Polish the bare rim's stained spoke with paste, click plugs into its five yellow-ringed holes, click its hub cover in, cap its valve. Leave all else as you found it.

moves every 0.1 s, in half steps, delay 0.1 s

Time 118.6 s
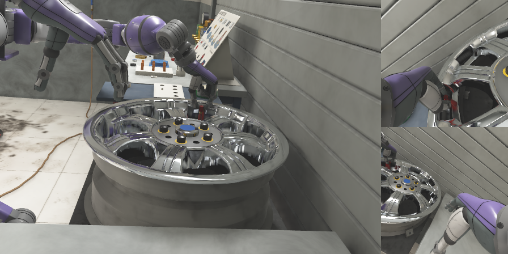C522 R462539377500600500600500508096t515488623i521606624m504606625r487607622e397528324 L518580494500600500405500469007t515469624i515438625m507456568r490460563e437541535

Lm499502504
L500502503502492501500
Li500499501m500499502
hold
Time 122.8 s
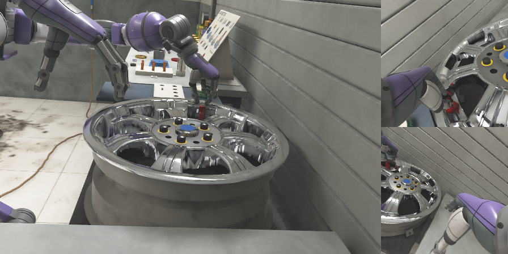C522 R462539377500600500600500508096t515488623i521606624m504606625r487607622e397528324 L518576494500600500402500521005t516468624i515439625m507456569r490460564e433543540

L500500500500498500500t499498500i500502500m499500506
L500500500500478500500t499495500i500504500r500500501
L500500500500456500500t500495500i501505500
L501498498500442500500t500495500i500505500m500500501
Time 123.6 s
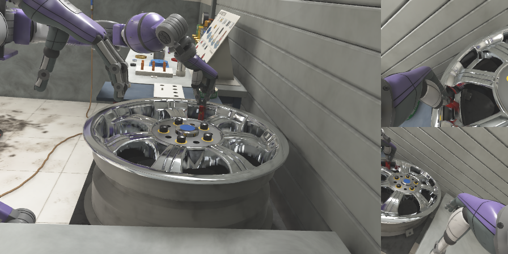C522 R462539377500600500600500508096t515488623i521606624m504606625r487607622e397528324 L518576494500600500405500468000t515460625i516446626m506457575r490460566e436542535

L500510500t501487495i502514495m500500498r500500498
L500516500502496501500t502482493i503518492m500500497r500500497
L500520500t502485495i503515494m500500497r500500497
L500528500t503475489i505525488m500500497r500500497
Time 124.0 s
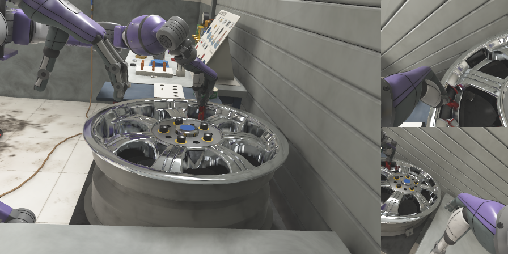C522 R462539377500600500600500508096t515488623i521606624m504606625r487607622e397528324 L518577494501600500410501456000t515458624i517449625m506456572r490460564e438543532

L498536499500508503500t504470485i505530483m500500497r500500497
L498538499499546504500m500500497r500500497
L500538500501590506500m500500497r500499497
L499538502502612504500m500500497r500499497e464518553
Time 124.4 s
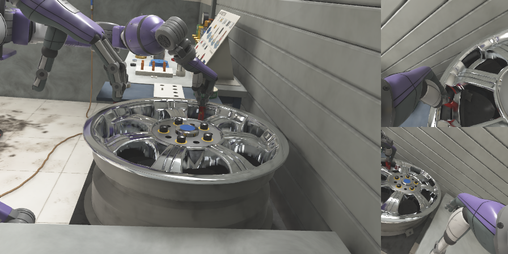C522 R462539377500600500600500508096t515488623i521606624m504606625r487607622e397528324 L518577493501600500403501475000t514457624i517449625m506456569r490460560e437544534

L499538502500610503500m500500497r500499497e474506538
L499538502500606503500m500500497e490508515
L499538502502604504500m500500497r500499498e506512490
L499538502500598503500m500499498
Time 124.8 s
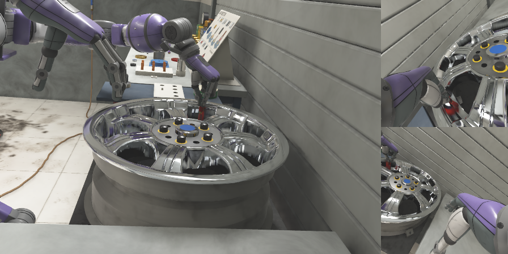C522 R462539377500600500600500508096t515488623i521606624m504606625r487607622e397528324 L518577493501600500413501549000t515458624i517450625m506456565r490458557e433543541

L500538503500562503500r500499499
L500538503500526503500
hold
hold
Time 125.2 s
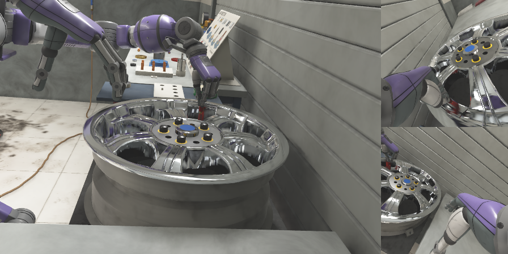C522 R462539377500600500600500508096t515488623i521606624m504606625r487607622e397528324 L518577493501600499435501576000t516458624i517450625m506455563r490457556e436544536

L500508503i506529484
L499478502503500503500t502482492i504517491m500500502r500501502
L492450501502490501500t501506499i500494499m500501507r500501505
L479430500498478499500t501523501i498475501m500501509r500500507
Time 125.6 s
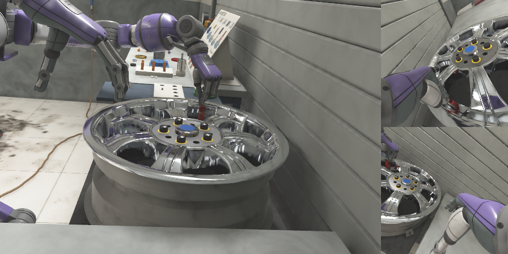C522 R463539377500600500600500508096t515488623i521606624m504606625r487607622e397528324 L518575493499600500435499576000t514458624i517449625m506456564r490458557e436543536

L454430498498472499500t501523501i499477501r500500507
L433434496500472500500i499483500m500500505r500501505e462468555
L419440495500472500500m500500502r500502503
L417442493500470500500
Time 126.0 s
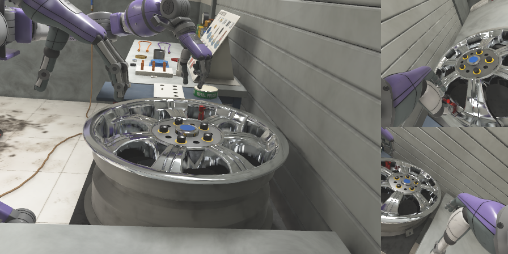C522 R462539377500600500600500508096t515488623i521606624m504606625r487607622e397528324 L507561493500600500422500562024t515480624i515426625m506457574r490459565e431537544

L427450494499470502500
L440460494499472502500
L457472495499472502500
L470480498499474502500
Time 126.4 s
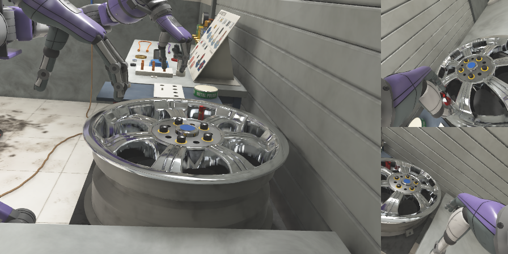C522 R462539377500600500600500508096t515488623i521606624m504606625r487607622e397528324 L493551491501600500410501544026t515481624i515425625m506457574r490460566e424533552

L486488498500482500500
hold
hold
hold
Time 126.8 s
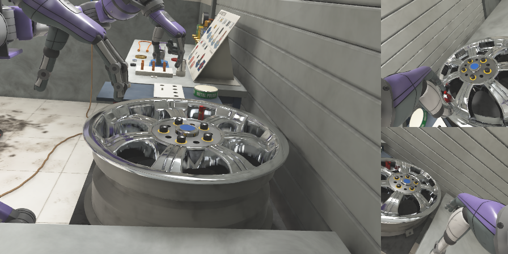C522 R462539377500600500600500508096t515488623i521606624m504606625r487607622e397528324 L490549491501600500406501534026t515481624i515425625m506456574r490460566e422531553

hold
hold
L498500499
hold
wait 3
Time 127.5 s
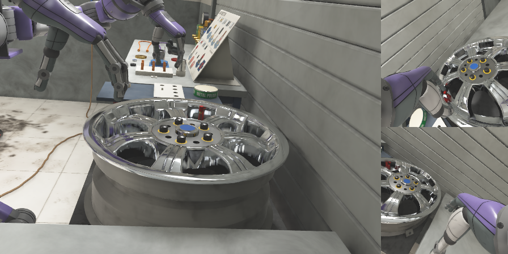C522 R462539377500600500600500508096t515488623i521606624m504606625r487607622e397528324 L490549491501600500406501535026t515481624i515425625m506456574r490460566e422531553

hold
hold
hold
hold
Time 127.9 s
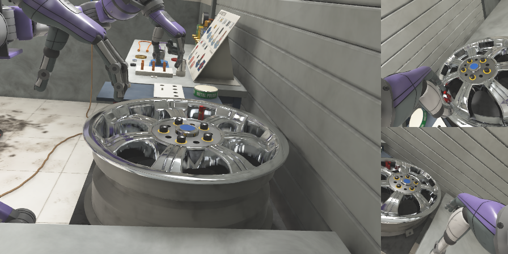C522 R462539377500600500600500508096t515488623i521606624m504606625r487607622e397528324 L490549491501600500406501535026t515481624i515425625m506457574r490460566e422531553

hold
hold
hold
hold
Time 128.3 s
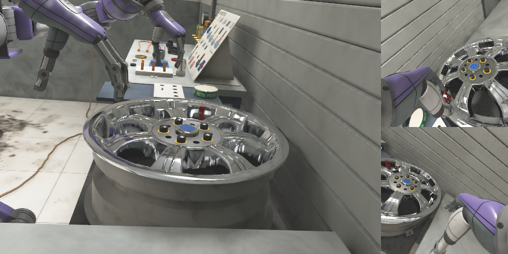C522 R462539377500600500600500508096t515488623i521606624m504606625r487607622e397528324 L490549491501600500406501535026t515481624i515425625m506457574r490460566e422531553

done
